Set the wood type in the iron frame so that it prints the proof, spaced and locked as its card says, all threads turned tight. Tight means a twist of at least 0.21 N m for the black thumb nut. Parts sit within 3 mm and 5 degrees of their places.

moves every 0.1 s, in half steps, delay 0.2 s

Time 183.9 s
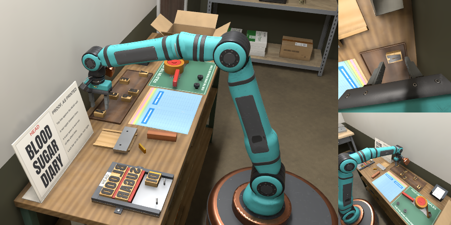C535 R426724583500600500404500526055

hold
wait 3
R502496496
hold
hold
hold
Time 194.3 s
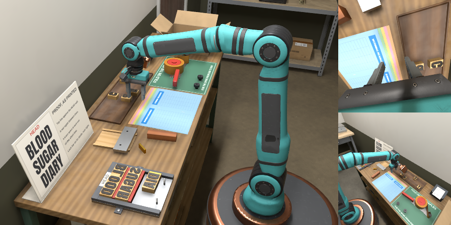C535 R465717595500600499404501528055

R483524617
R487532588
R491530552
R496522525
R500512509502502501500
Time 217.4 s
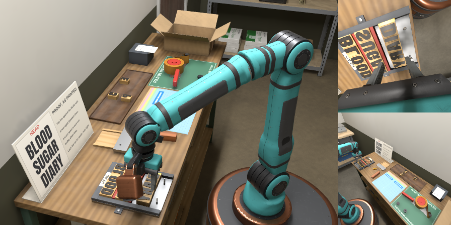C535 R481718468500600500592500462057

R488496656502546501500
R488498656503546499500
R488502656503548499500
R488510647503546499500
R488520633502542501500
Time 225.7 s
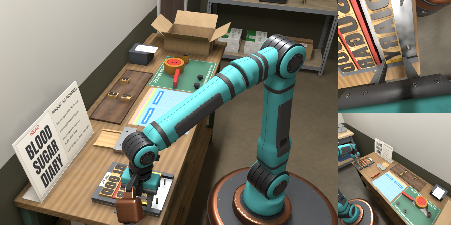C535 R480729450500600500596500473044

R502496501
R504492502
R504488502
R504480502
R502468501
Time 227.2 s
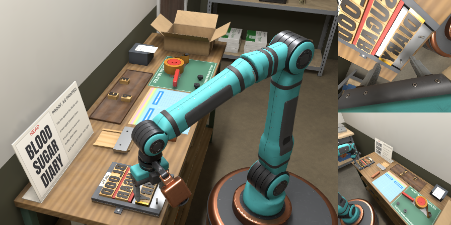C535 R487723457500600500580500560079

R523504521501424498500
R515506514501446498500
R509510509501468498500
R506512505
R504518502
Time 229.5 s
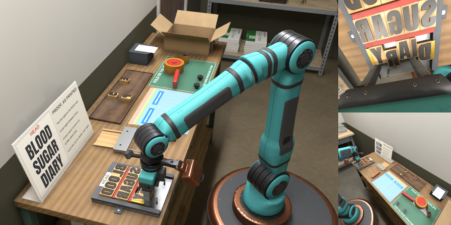C535 R488730463500600500527500596079

R509474500
R508468502
R513464514
R521464529
R530474547
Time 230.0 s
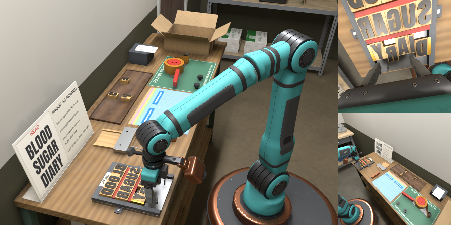C535 R490726462500600500526500596079

R532488552
R526502545
R518510530
R511512514
R504516505
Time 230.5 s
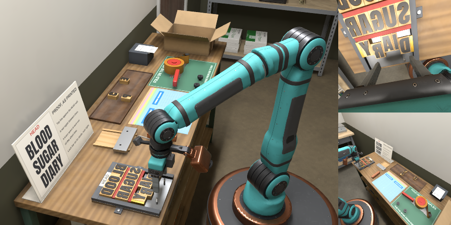C535 R495723471500600500526500596079

R504522502
R502528501
R502526501
R499520502
R494512504
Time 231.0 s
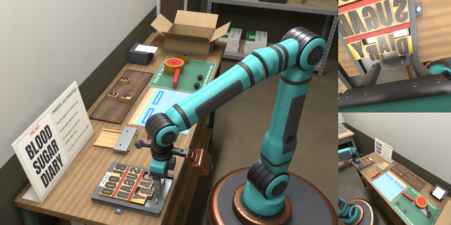C535 R496728472500600500526500596079

R486504506
R478500507
R476498508
R480498508
R488498505
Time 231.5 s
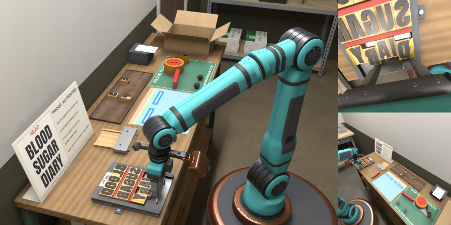C535 R492730473500600500527500596079

hold
R499498502
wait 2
R504498500
R507496499
R510490498
R512480499
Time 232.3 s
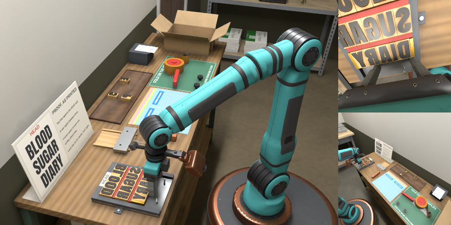C535 R491730473500600500526500596079

R509472500
R505466503500502500500
R494454515500510500500
R484442537500524500487
R463444576500550500500
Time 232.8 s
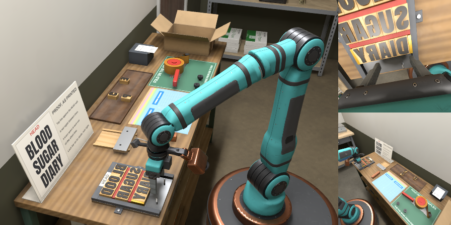C535 R492726473500600500527500596079

R446460609499574502500
R432480633500590500500
R427490642502596501500
R426494644502596501500
R427498647502598501500
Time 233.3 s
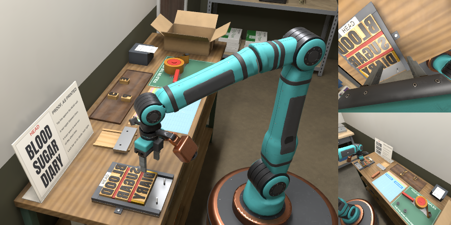C535 R484718489500600499560500580066

R428500645502598501500
R428504645502596501500
R431512635502590501500
R438522621502580501500
R455536587502558501500
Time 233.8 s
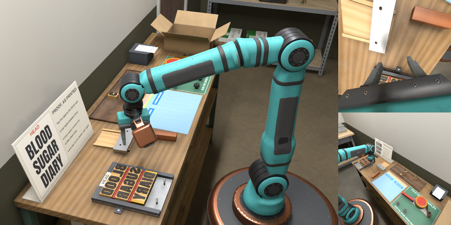C535 R468717519501600499598499521066

R474544554504536502500
R490538524504516502500
R497524510
hold
hold
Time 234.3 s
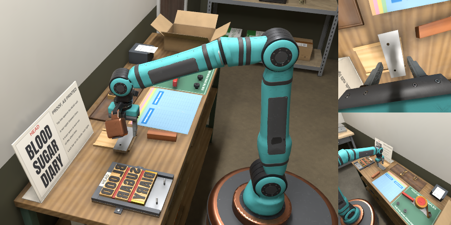C535 R459725537500600500598500480066

R501500498
hold
hold
hold
hold
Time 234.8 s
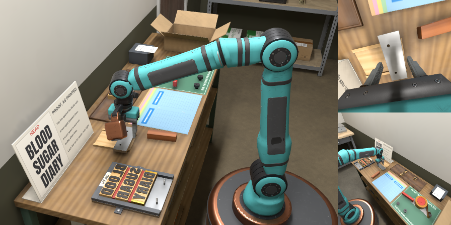C535 R458726537500600500598500479066

hold
hold
R504498497
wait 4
R502504501
R503512499
R503518499
R503518499
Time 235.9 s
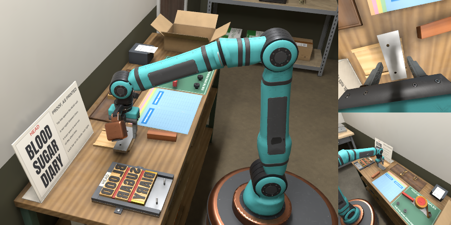C535 R459726537500600500598500479066

R502512501
R502508501
hold
R501500498500500500476
hold
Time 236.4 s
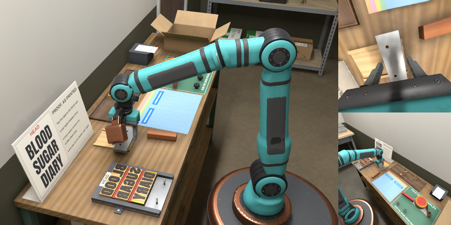C535 R459730537500600500598500479066

hold
R503498499
hold
R503490499
R502480501
R502466501
R503454499500502500500
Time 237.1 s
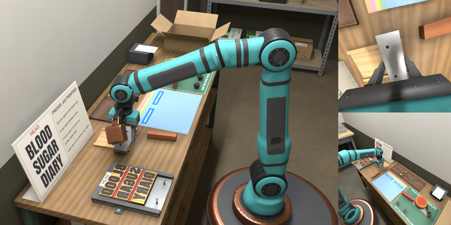C535 R459730536500600500598500479054

R505430489500512500500
R512406477500528500500
R524388454499560502500
R536386431499590502500
R544400415500610500500
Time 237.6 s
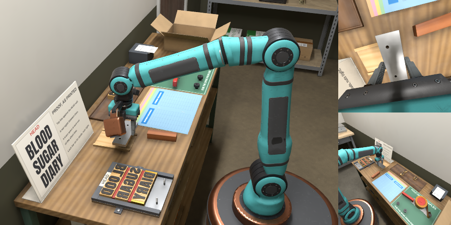C535 R460717535500600500595500470054

R545416408500616500500
R545434408500616500500
R545444408499616502500
R547452409500616500500
R546456411500616500500
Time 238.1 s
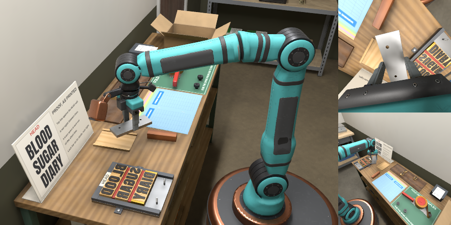C535 R467700519500600500552500415054

R547460412500616500500
R546464411500618500500
R547468409500618500500
R546470411500618500500
R546474411500616500500
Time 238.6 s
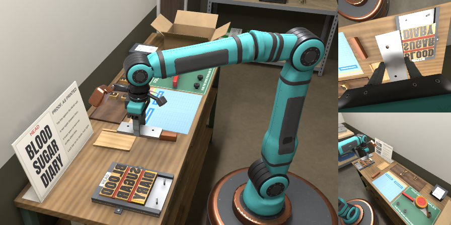C535 R477691500500600500469500405054

R546478411500616500500
R546490411500616500500
R546506411498616499500
R541540420498606499500
R534586434498586499500
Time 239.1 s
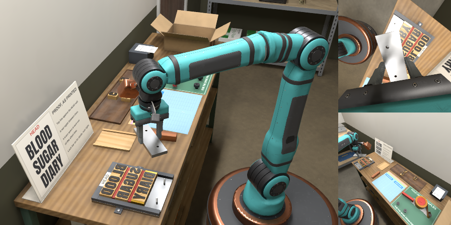C535 R487687481499600500407500463054

R525624452498562499500
R516640472498538499500
R510628485500522500500
R506602496
R503570499500504500500
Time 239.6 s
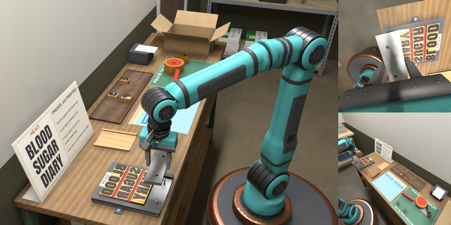C535 R493705467500600500402500522054

R502542501
R502522501
hold
R502502501
hold
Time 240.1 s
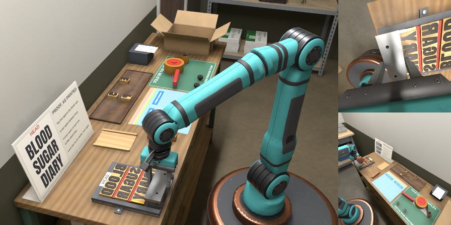C535 R494721466500600500404500526054

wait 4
R501496503
hold
hold
R501500503
R501504503497500501500
R501508503
